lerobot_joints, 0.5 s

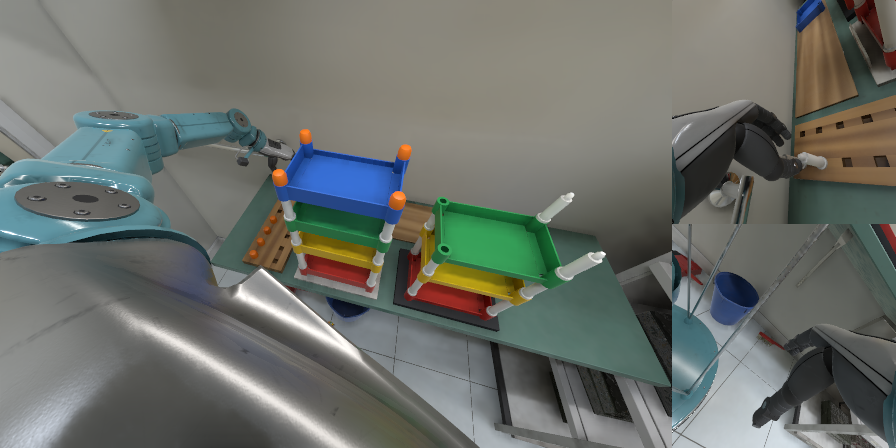R joints -16 29 -53 66 -90 -23 119, 129 -223 600, 4 -4 -100, 92 38 2, 96, tips 15 -12 123, 21 106 124, 4 106 125. L joints 54 73 -72 59 129 -43 -76, 468 560 942, 8 8 -99, -82 58 -2, 34, tips 15 -22 124, 22 -72 125, 4 -71 125. Torso joints 411. Base. Head 38 53. Camera 95 46 1459, 47 37 -80, 62 -79 0
{"right_j1.pos": -15.9, "right_j2.pos": 29.4, "right_j3.pos": -53.5, "right_j4.pos": 65.5, "right_j5.pos": -90.4, "right_j6.pos": -23.1, "right_j7.pos": 119.5, "right_grip.pos": 100, "right_thumb_x.pos": 15.0, "right_thumb_y.pos": -12.0, "right_thumb_z.pos": 123.1, "right_index_x.pos": 21.2, "right_index_y.pos": 105.7, "right_index_z.pos": 124.2, "right_middle_x.pos": 4.0, "right_middle_y.pos": 106.3, "right_middle_z.pos": 125.3, "left_j1.pos": 53.7, "left_j2.pos": 72.6, "left_j3.pos": -72.1, "left_j4.pos": 59.2, "left_j5.pos": 128.6, "left_j6.pos": -43.0, "left_j7.pos": -75.5, "left_grip.pos": 35, "left_thumb_x.pos": 15.3, "left_thumb_y.pos": -22.2, "left_thumb_z.pos": 124.2, "left_index_x.pos": 21.6, "left_index_y.pos": -71.5, "left_index_z.pos": 125.1, "left_middle_x.pos": 3.8, "left_middle_y.pos": -70.8, "left_middle_z.pos": 125.0, "t1.pos": 411.3, "forward.pos": 0.0, "left.pos": 0.0, "turn_left.pos": 0.0, "pan.pos": 38.2, "tilt.pos": 53.2}

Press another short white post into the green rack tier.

{"right_j1.pos": -15.9, "right_j2.pos": 29.4, "right_j3.pos": -53.4, "right_j4.pos": 65.5, "right_j5.pos": -90.3, "right_j6.pos": -23.0, "right_j7.pos": 119.3, "right_grip.pos": 100, "right_thumb_x.pos": 15.0, "right_thumb_y.pos": -12.0, "right_thumb_z.pos": 123.1, "right_index_x.pos": 21.2, "right_index_y.pos": 105.6, "right_index_z.pos": 124.3, "right_middle_x.pos": 4.0, "right_middle_y.pos": 106.3, "right_middle_z.pos": 125.3, "left_j1.pos": 50.8, "left_j2.pos": 70.7, "left_j3.pos": -71.2, "left_j4.pos": 56.3, "left_j5.pos": 130.6, "left_j6.pos": -41.4, "left_j7.pos": -78.6, "left_grip.pos": 30, "left_thumb_x.pos": 15.3, "left_thumb_y.pos": -27.2, "left_thumb_z.pos": 124.2, "left_index_x.pos": 21.6, "left_index_y.pos": -67.5, "left_index_z.pos": 125.0, "left_middle_x.pos": 3.8, "left_middle_y.pos": -66.8, "left_middle_z.pos": 124.9, "t1.pos": 411.3, "forward.pos": 0.1, "left.pos": 0.1, "turn_left.pos": 0.0, "pan.pos": 38.2, "tilt.pos": 53.2}
